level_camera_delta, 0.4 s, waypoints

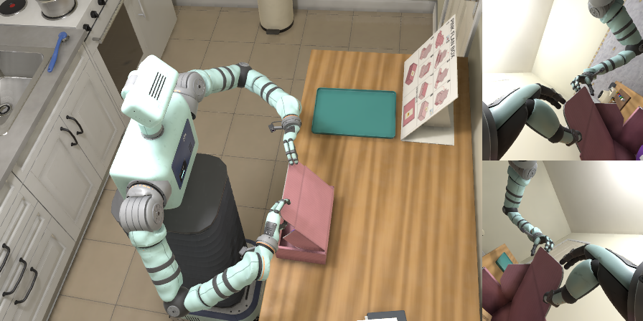R -45 1333 742, 49 59 64, 12 -77 62, 56, tips 12 5 105, 18 73 105, 4 73 105. L -4 1334 933, 18 59 -79, 15 77 62, 55, tips 12 -6 105, 18 -73 106, 3 -73 105. Base. Camera 2454, -11 81 58, 99 13 0

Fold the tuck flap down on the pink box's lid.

R504513517483496479501t500500500i500500500m500500500 L497513483507505474501t500500500i500500500 B500500500
